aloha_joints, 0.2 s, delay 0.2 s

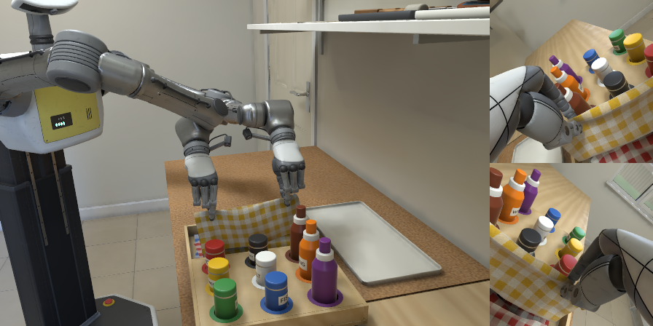R joints 99 28 -106 83 -112 89 -49, 661 -96 135, 10 -13 -99, 60 -78 17, 0, tips 18 44 133, 18 59 135, 7 48 68, -11 46 60. L joints 64 27 -49 71 68 -52 -6, 813 17 150, 10 -13 -99, -60 78 -16, 0, tips 18 -45 133, 18 -59 134, 7 -49 68, -11 -47 60. Torso joints 734. Base. Camera 1170 -872 568, -44 84 -32, 89 45 -4
[1.125, 0.466, -0.864, 1.231, 1.191, -0.916, -0.107, 0.00, 0.018, -0.045, 0.133, 0.018, -0.059, 0.134, 0.007, -0.049, 0.068, -0.011, -0.047, 0.060, 1.730, 0.485, -1.848, 1.446, -1.950, 1.555, -0.862, 0.00, 0.018, 0.044, 0.133, 0.018, 0.059, 0.135, 0.007, 0.048, 0.068, -0.011, 0.046, 0.060, 0.734, 0.000, 0.000, 0.000]

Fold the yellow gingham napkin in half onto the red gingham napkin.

[1.116, 0.456, -0.865, 1.219, 1.182, -0.894, -0.116, 0.00, 0.021, -0.071, 0.120, 0.023, -0.033, 0.121, 0.007, -0.048, 0.068, -0.011, -0.046, 0.060, 1.719, 0.479, -1.859, 1.437, -1.967, 1.549, -0.854, 0.00, 0.021, 0.073, 0.119, 0.023, 0.032, 0.120, 0.007, 0.048, 0.068, -0.011, 0.046, 0.061, 0.734, 0.000, 0.000, 0.000]
